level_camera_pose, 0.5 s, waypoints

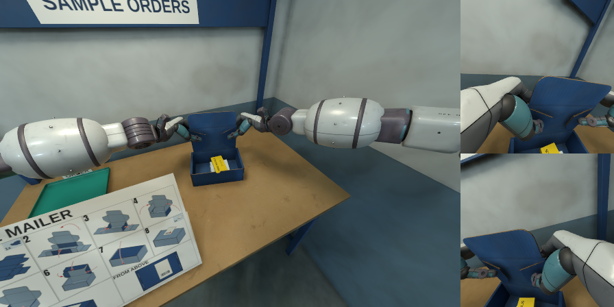R -1 389 603, -75 66 -5, -15 -10 98, 4, tips 20 44 151, 30 67 153, 6 70 153. L -144 386 578, 71 67 22, 21 11 -97, 5, tips 21 -43 152, 30 -68 153, 6 -70 153. Base. Head 3 40. Camera 568, 0 64 77, 100 0 0
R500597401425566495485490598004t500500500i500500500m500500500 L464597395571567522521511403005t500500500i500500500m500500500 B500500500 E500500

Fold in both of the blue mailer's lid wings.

R502596401420559492483490598004t500500501i500500501 L461595394578560519516511402006i500500501
